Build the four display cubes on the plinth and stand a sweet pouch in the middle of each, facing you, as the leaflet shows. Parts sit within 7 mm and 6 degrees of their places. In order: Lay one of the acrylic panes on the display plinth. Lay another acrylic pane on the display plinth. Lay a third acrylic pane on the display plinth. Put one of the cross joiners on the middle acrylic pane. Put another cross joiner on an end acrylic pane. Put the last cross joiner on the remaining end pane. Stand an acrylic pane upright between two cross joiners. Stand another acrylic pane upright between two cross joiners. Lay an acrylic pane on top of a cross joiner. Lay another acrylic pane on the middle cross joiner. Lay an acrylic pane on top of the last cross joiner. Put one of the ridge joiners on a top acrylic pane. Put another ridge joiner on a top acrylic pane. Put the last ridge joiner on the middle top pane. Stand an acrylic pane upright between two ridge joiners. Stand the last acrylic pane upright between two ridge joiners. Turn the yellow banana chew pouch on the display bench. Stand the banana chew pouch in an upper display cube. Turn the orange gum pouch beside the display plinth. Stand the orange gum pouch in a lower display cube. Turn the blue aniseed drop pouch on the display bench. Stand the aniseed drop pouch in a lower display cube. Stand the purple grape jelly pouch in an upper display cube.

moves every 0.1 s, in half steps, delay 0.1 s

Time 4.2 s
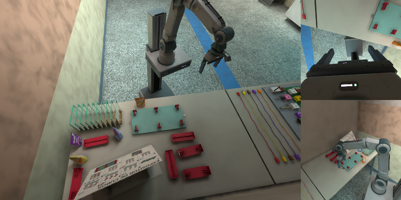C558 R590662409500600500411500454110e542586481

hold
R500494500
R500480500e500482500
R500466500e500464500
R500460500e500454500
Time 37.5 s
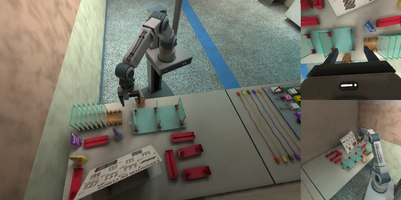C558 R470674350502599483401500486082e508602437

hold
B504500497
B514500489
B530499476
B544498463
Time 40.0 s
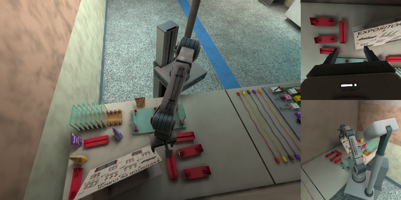C558 R525674284506599484405500468082e549602376

B527502586
B527502584
B526502580
B524502575
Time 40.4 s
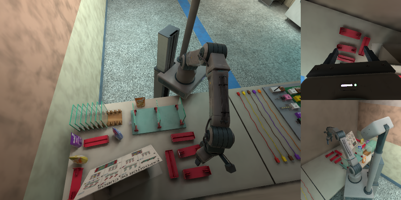C558 R568674275509599485414500449082e569602371

B522502568
B520502560
R497500499 B517501551
B514501542
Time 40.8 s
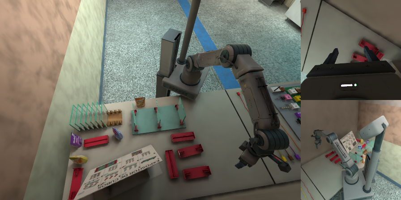C558 R610674276511599487426500432082e591602369

R496498500 B511501533
R496498500 B508501523
B504501512
R496500500
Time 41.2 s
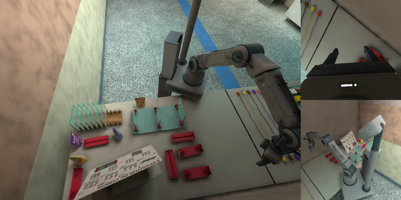C558 R631674279513599489434500425082e603602370

hold
hold
hold
R482516489501496502500 B500500500
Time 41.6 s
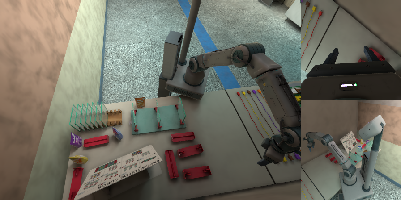C558 R631674279513599489434500425082e603602370

R460534479502490503500
R436556470501482506500
R420568466501474509500
R408572466500464512500
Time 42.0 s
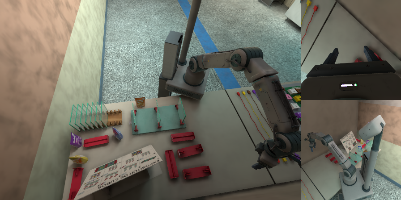C558 R622682275511599491441499419082e599607364

R404574466500458512500
R402574471500454512500
R401574477502452511500
R398570481502452511500
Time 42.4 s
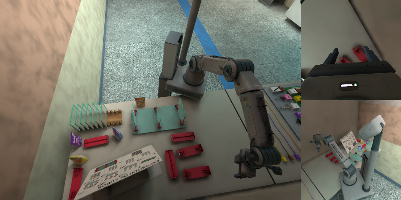C558 R602698268505600493469495405082e591616355

R396570484503454510500
R395570492504458507500
R399570497504464507500
R410568501505470504500
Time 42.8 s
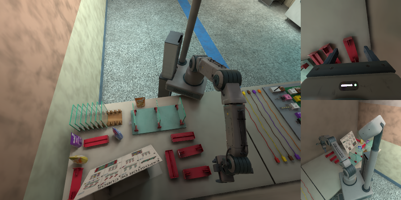C558 R583711265501600497497497400082e583622351

R430564504505478501500
R460558503503488501500
R485548502501494502500
R499528503
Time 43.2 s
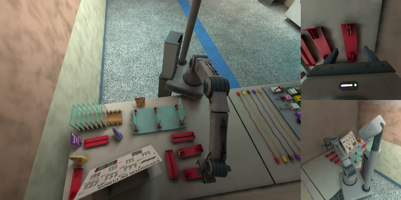C558 R568724266500600500514500401082e574631347

R500510500500500500500
hold
hold
hold
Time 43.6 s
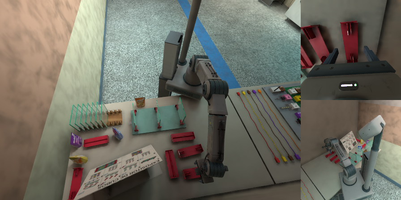C558 R568728266500600500515500401082e574633346

hold
R500518500
R500538500
R500552500
R500550500
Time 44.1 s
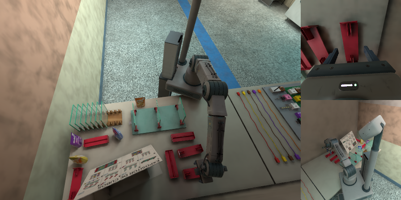C558 R568733266500600500515500401082e574636344

R501544502
R500534500
R500520500
hold
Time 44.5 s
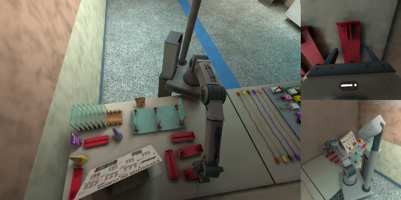C558 R568741266500600500515500401082e574640343

hold
R500498500500500500460
R500500500500500500460
R500500500500500500460
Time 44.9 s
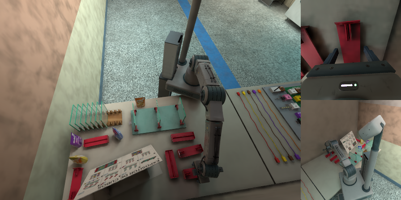C558 R568742266500600500515500401080e574640343

R500500500500500500460
R500500500500500500490
R500500500500500500490
R500500500500500500490
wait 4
R500474500
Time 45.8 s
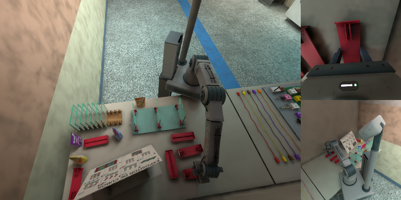C558 R568742266500600500515500401055e574640343

R499444503500502500500
R494412513500510500500
R484400528500520500500
R472394547500530500500
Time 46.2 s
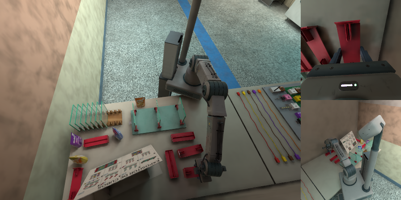C558 R567729267500600500510500401055e574634345

R459398565500538500500
R450408580500544500500
R445418588502546499500
R442430594502550499500
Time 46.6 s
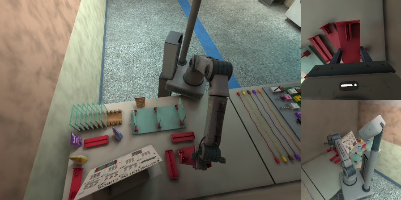C558 R557707283500600500478500402055e572609361

R440436600502552499500
R436442605502554499500
R436448605500556500500
R434454606500556500500
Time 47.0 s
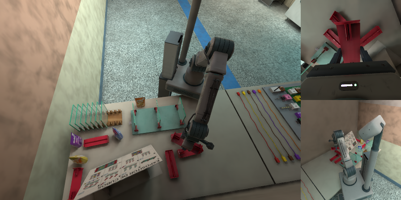C558 R546696302500600500447500415055e571597373

R434460608502556499500
R432464609502556499500
R434470608503554501500
R432476609503550501500
